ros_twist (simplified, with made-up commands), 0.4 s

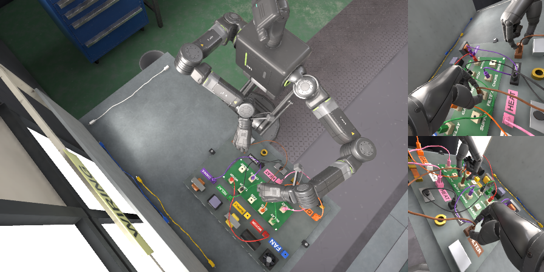R 373 210 76, -9 14 -99, 85 53 0, 6, tips 15 31 124, 15 62 126, 6 44 74, -10 40 66, -21 39 60. L 454 394 84, -14 -12 -98, -68 73 1, 7, tips 15 -31 124, 16 -63 125, 6 -43 74, -10 -41 66, -22 -40 60. Base. Camera 739 320 1169, -22 -25 -94, -72 69 -1

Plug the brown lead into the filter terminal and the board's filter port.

right_twist: {linear: {x: 0.003, y: 0.000, z: -0.002}, angular: {x: 0.00, y: 0.00, z: 0.00}}
right_gripper: {position: 0.000}
right_thumb: {thumb_x: 0.000, thumb_y: 0.007, thumb_z: 0.000}
right_index: {index_x: 0.003, index_y: -0.015, index_z: 0.001}
right_middle: {middle_x: 0.000, middle_y: 0.000, middle_z: 0.000}
right_ring: {ring_x: 0.000, ring_y: 0.000, ring_z: 0.000}
right_little: {little_x: 0.000, little_y: 0.000, little_z: 0.000}
left_twist: {linear: {x: 0.001, y: 0.001, z: -0.002}, angular: {x: 0.00, y: -0.01, z: 0.00}}
left_gripper: {position: 0.000}
left_thumb: {thumb_x: 0.000, thumb_y: -0.010, thumb_z: 0.000}
left_index: {index_x: 0.000, index_y: 0.013, index_z: 0.000}
left_middle: {middle_x: 0.000, middle_y: 0.000, middle_z: 0.000}
left_ring: {ring_x: 0.000, ring_y: 0.000, ring_z: 0.000}
left_little: {little_x: 0.000, little_y: 0.000, little_z: 0.000}
cmd_vel: {linear: {x: 0.000, y: 0.000}, angular: {z: 0.000}}
